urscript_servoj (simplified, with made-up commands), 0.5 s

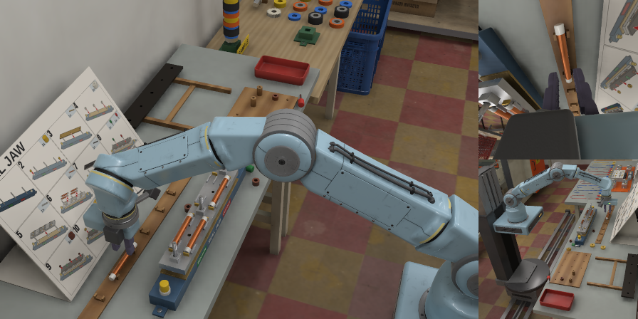R joints -4 58 10 59 -31 76 -96, 723 98 59, 0 -1 -100, 100 -3 0, 21. Torso joints 505. Base. Camera 237 784 1003, 25 -71 -66, -94 -33 0
servoj([-0.0727, 1.0132, 0.1714, 1.0248, -0.5392, 1.3230, -1.6703])
rq_move(181)
set_torso([0.505])
set_base([0.000, 0.000, 0.0000])

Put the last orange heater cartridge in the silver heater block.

servoj([-0.0792, 1.0289, 0.1716, 1.0104, -0.5381, 1.3163, -1.6628])
set_base([0.000, 0.000, 0.0001])
